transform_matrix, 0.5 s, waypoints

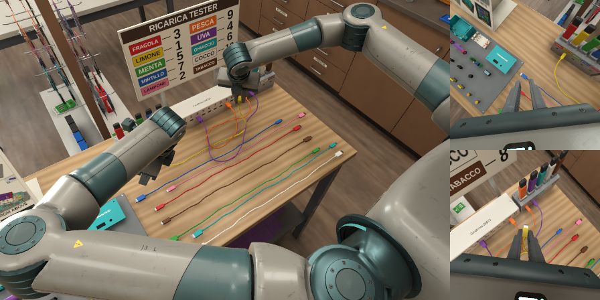R 706 -76 133, 27 -28 -92, -73 -69 0, 15. L 589 350 140, 27 28 -92, 72 -69 0, 23. Base. Camera 90 423 876, 49 -35 -80, -57 -82 1
right matrix: 0.631 -0.728 0.269 0.706 -0.670 -0.686 -0.284 -0.076 0.392 -0.001 -0.920 0.133; gripper: 0.015
left matrix: 0.636 0.723 0.270 0.589 0.667 -0.691 0.280 0.350 0.389 0.002 -0.921 0.140; gripper: 0.023
base: 0.000 0.000 0.000

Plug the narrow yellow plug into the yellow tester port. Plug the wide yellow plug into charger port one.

right matrix: 0.908 -0.155 0.390 0.714 -0.143 -0.988 -0.060 0.111 0.395 -0.001 -0.919 0.107; gripper: 0.000
